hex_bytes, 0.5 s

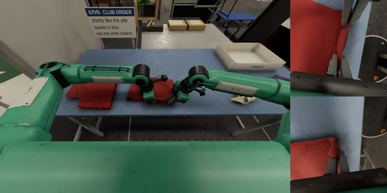R 147 481 304, -35 94 1, 0 1 -100, 6. L 50 480 310, 32 95 1, 1 1 -100, 9. Base. Head 0 55. Camera 525, 0 82 57, 100 0 0

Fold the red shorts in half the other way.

80F8F5863777808806F5C7C58E485E7817FB80DF3F800800800800800
